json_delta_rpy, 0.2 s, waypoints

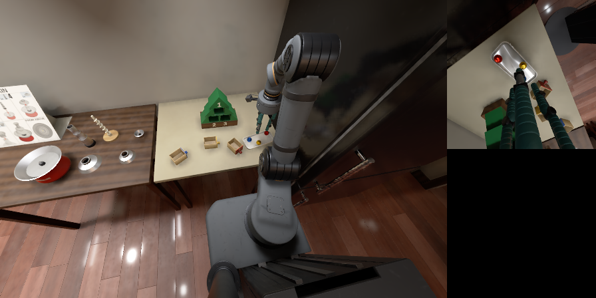R 494 -132 927, 0 0 -100, -98 -18 0, 47. Camera 9 156 1542, 54 -10 -84, -18 -98 0

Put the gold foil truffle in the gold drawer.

{"arm": {"position": {"x": -2.4, "y": -1.6, "z": -19.0}, "grip": 0.33}}
